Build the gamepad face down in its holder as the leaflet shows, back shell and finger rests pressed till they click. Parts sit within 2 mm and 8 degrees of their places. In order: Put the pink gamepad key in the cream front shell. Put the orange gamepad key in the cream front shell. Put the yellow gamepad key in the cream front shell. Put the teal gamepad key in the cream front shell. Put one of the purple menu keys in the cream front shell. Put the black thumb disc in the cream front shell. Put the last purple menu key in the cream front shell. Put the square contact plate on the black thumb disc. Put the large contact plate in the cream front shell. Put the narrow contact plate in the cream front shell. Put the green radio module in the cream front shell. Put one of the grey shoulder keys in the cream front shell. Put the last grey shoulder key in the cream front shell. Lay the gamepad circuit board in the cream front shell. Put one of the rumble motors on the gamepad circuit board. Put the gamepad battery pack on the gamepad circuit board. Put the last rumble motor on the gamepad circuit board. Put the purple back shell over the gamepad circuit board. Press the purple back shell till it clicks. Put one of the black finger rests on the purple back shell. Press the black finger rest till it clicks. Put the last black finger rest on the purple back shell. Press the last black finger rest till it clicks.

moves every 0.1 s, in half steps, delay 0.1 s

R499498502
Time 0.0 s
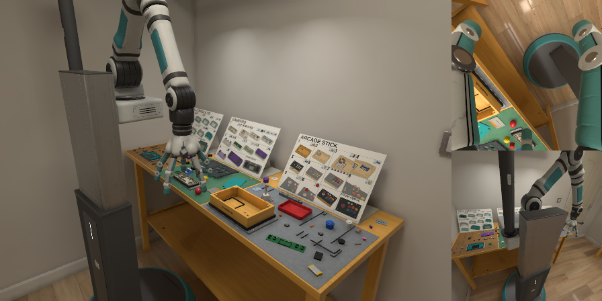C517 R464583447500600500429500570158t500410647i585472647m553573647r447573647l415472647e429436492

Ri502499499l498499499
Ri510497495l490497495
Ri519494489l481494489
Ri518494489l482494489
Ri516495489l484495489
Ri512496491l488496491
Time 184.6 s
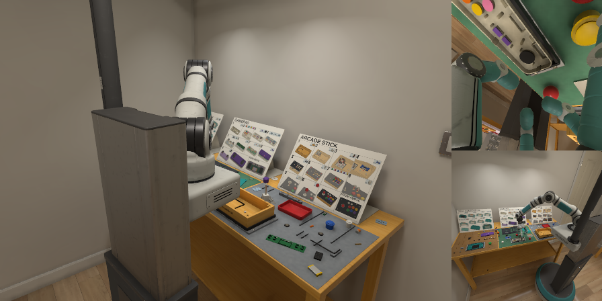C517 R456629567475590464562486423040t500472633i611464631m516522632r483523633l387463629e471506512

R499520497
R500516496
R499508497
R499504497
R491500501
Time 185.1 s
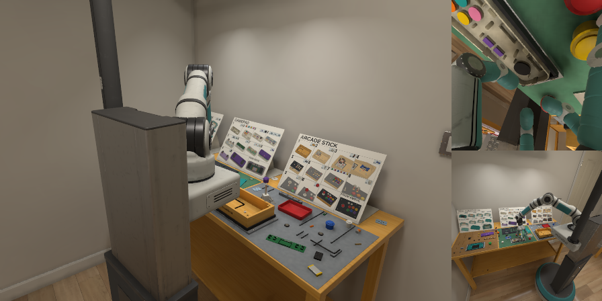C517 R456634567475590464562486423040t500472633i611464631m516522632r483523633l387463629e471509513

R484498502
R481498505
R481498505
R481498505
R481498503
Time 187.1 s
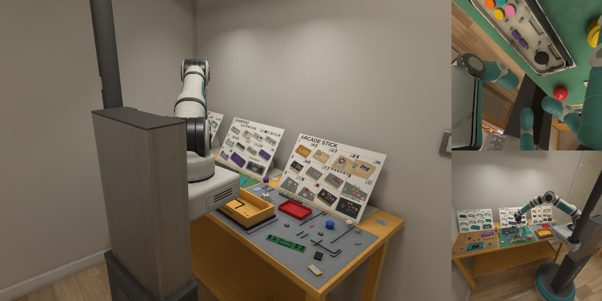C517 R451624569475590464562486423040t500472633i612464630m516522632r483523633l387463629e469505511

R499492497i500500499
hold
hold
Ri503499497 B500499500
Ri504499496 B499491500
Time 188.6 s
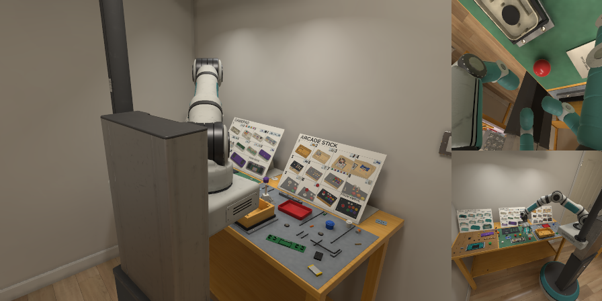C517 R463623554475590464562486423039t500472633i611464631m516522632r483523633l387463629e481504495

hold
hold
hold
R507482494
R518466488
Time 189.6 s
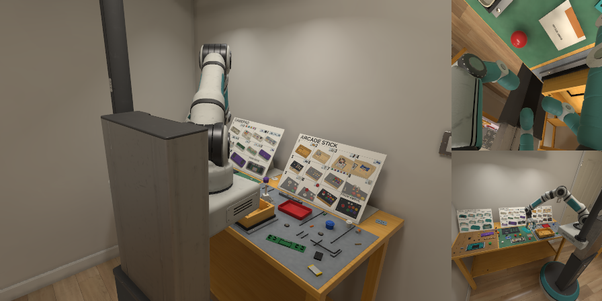C517 R480612544475590464562487422039t500472633i611464631m516522632r483523633l387463629e488493488

R595484439
R596488437
R596492437
R594496436
R595496435
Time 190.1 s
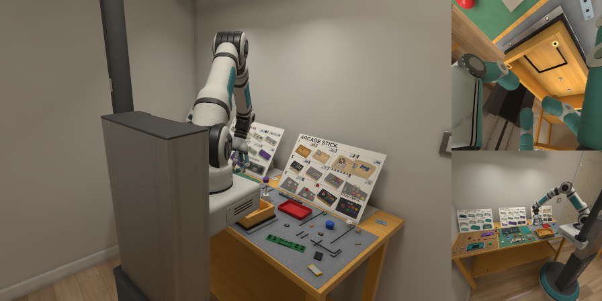C517 R506609528474590465562487422039t500472633i611464631m516522632r483523633l387463629e500484479

R593498434
R593500434500496500500
R591502435507480505500
R587502438513464512500
R579502441515450517500
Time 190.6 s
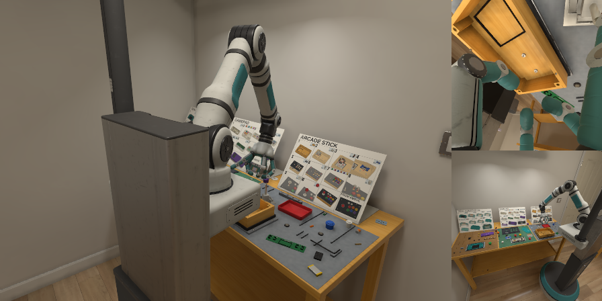C517 R532610511475590465569492428039t500472633i611464631m516522632r483523633l387463629e512481470

R570502448517442517500
R562504454519438518500
R558504457519438518500
R554502461519438518500
R552502462519438518500
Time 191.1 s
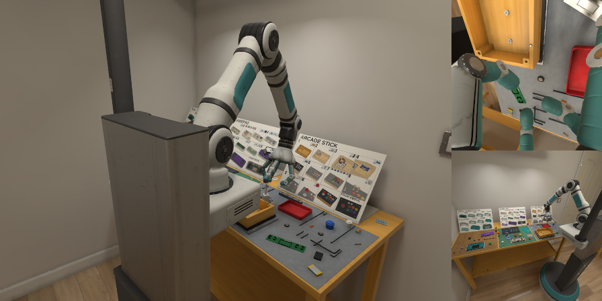C517 R548611499477592467594513470039t500472633i611464631m516522632r483523633l387463629e520480464

R549504464517438517500
R549504464517438517500
R548504465517438517500
R546504467517438516500
R544506466517438516500
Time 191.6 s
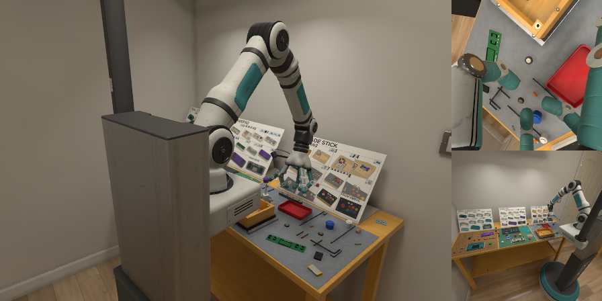C517 R563613489480593470588531536039t500472633i611464631m516522632r483523633l387463629e526480459

R544506466515438517500
R545506468515436517500
R545506468516436515500
R543506468516436515500
R545506468514436514500
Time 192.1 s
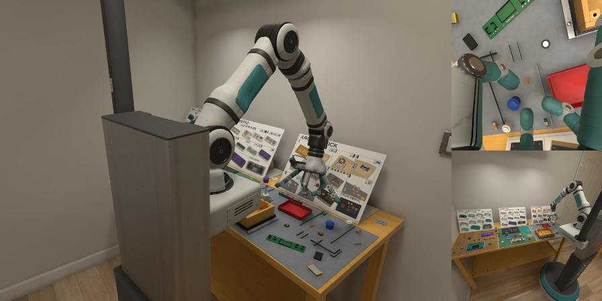C517 R576615480482595473547532582039t500472633i611464631m516522632r483523633l387463629e531481454

R547506469514436512500
R547506469514436512500
R547508469514436514500
R549510470514436514500
R551510469513436512500
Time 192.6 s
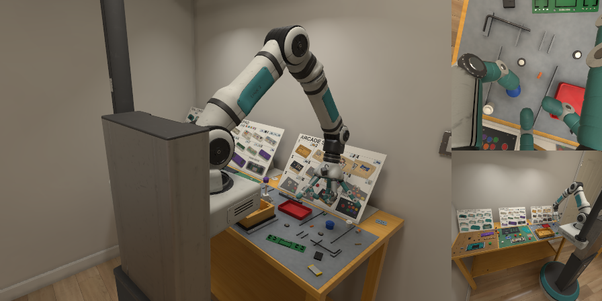C517 R589617473484596476486522597039t500472633i611464631m516522632r483523633l387463629e537484450

R552510467513436512500
R556510468513436512500
R559512470513436512500
R566516470511436511500
R572520471512436509500
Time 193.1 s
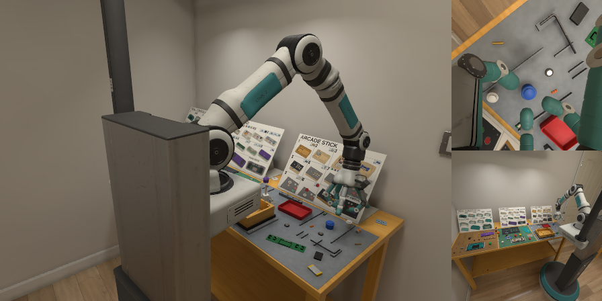C517 R605621464487597479432506573039t500472633i611464631m516522632r483523633l387463629e545489446

R583524475512436509500
R594528481510440508500
R597532494509450506500
R595532506507464505500
R579528517504478501500
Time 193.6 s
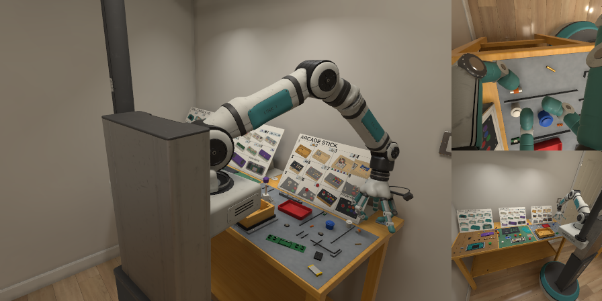C517 R630629460489598481404494528039t500472633i611464631m516522632r483523633l387463629e557505444

R561522524503488499500
R542514523501494498500
R527510519
R513504512
hold
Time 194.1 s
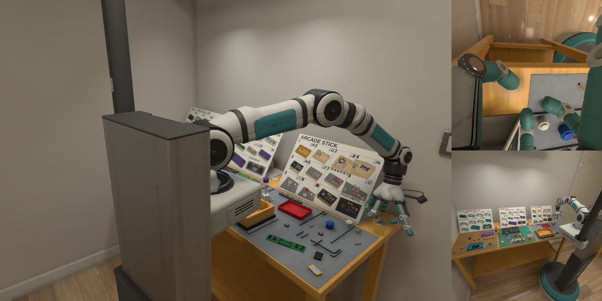C517 R643634466489598482402493520039t500472633i611464631m516522632r483523633l387463629e564525446

R498498499
hold
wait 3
R496498500
hold
hold
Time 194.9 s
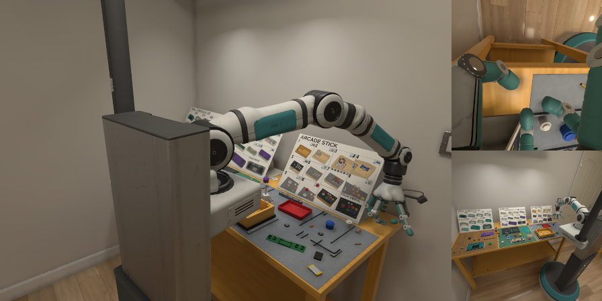C517 R644634466490598482402494520039t500472633i611464631m516522632r483523633l387463629e564526446

hold
R498510499
R498522499
R498528499
R498526499
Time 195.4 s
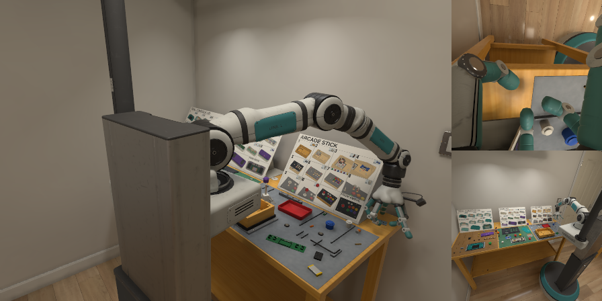C517 R643637466490598482402493520039t500472633i611464631m516522632r483523633l387463629e565528446

R498522499
R498514499
R498508499
R497504497
R494500489
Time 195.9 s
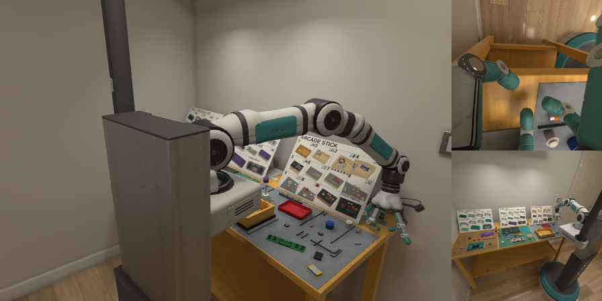C517 R644642466490598482402493520039t500472633i611464631m516522632r483523633l387463629e566532446

R488498480l501501501
R485498477
R485498477l501500500
R485498477
R485498477
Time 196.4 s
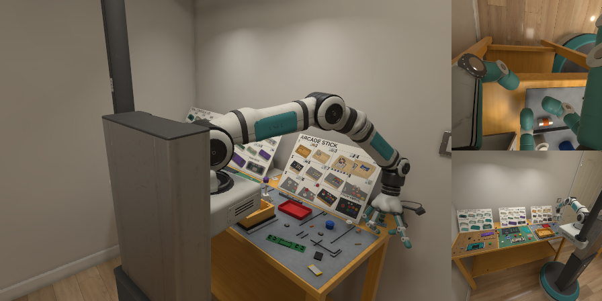C517 R641643461490598482402494520039t500472633i611464631m516522632r483523633l387463629e565527445

R485498479
R485498479
R485498477l500500501
R487498478
R493496486
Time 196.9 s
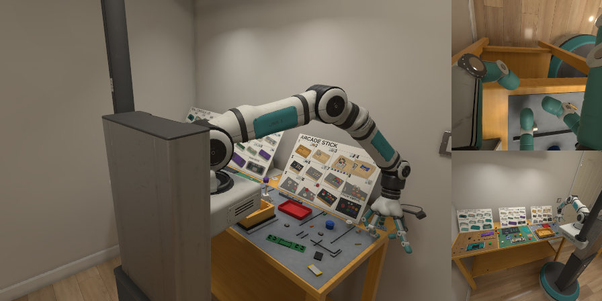C517 R637643455490598482402494520039t500472633i611464631m516522632r483523633l386463628e565522442

hold
R499494502
R500488504
R500478504
R499470502
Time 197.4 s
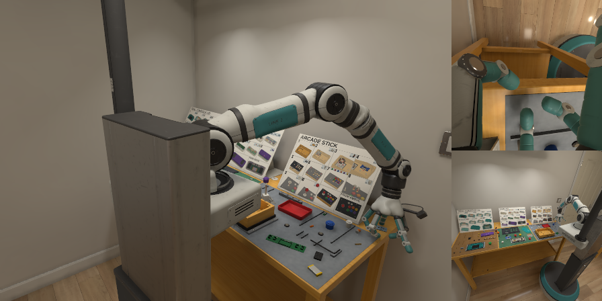C517 R637641455490598482402494520039t500472633i611464631m516522632r483523633l387463629e564520441

R500464500
R498464499
R496476499
hold
hold
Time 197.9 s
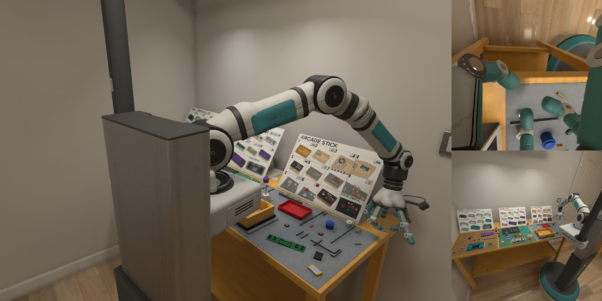C517 R637634455490598482402494520039t500472633i611464631m516522632r483523633l387463629e563515441

hold
R483496489t500496500m502503500r498503500
R467494476
R449488465501502498500
R436484460503506497500
R428478460504512495500
